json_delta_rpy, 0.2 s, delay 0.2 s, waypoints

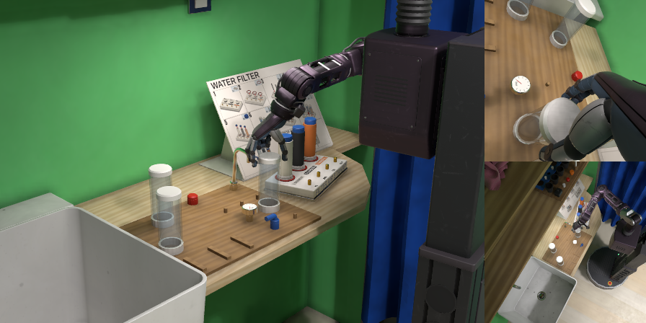R 411 -50 145, -14 -11 -98, 79 59 -17, 62, tips 13 2 105, 20 78 106, 5 76 105, -8 34 56, -18 33 50. Base. Camera -451 1211 733, 56 -75 -36, -80 -60 0

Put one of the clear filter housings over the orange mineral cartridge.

{"arm": {"position": {"x": 0.1, "y": -0.4, "z": -0.1}, "rotation": {"roll": 0.3, "pitch": 0.3, "yaw": 0.0}, "grip": 0.65, "thumb": {"thumb_x": 0.1, "thumb_y": 2.8, "thumb_z": 0.0}, "index": {"index_x": 0.0, "index_y": -6.3, "index_z": 0.0}, "middle": {"middle_x": 0.0, "middle_y": -5.0, "middle_z": 0.0}, "ring": {"ring_x": 0.0, "ring_y": 0.0, "ring_z": 0.1}, "little": {"little_x": 0.1, "little_y": 0.0, "little_z": 0.0}}, "base": {"forward": -0.2, "left": -0.1, "turn_left": 0.0}}
